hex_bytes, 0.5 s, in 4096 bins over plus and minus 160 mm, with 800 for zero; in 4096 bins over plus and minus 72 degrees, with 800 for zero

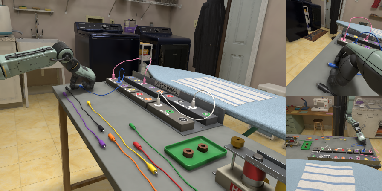R -298 330 1075, -25 91 33, 80 0 60, 17, tips 22 31 128, 23 81 130, 8 52 89, -13 48 79. Base. Camera 329, 2 31 95, 100 -6 0

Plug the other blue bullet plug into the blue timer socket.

7FA80884180280C80EEEF80984080A8187A67FF800800800800800800800800800
